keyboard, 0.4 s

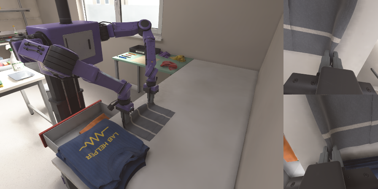R -92 590 713, 1 100 -1, 82 -1 -58, 12. L 64 590 929, 1 100 0, -81 1 58, 11. Base. Camera 1416, 0 50 86, 100 0 0

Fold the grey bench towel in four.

R> d23 r46 s17 x5 L> d22 r46 s16 x5
